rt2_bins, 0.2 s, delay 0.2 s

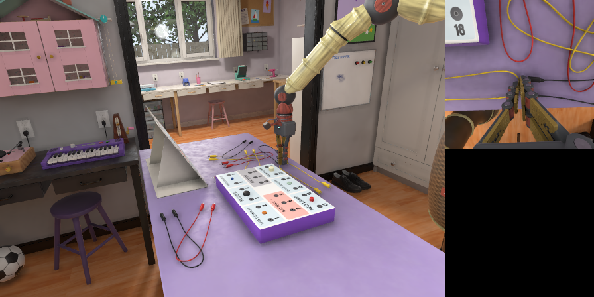R 609 -385 25, 1 0 -100, 23 -97 1, 2. Base. Camera 963 677 490, -8 -94 -34, -99 11 -6

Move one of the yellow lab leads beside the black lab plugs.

0 127 131 129 128 128 128 217 128 128 128
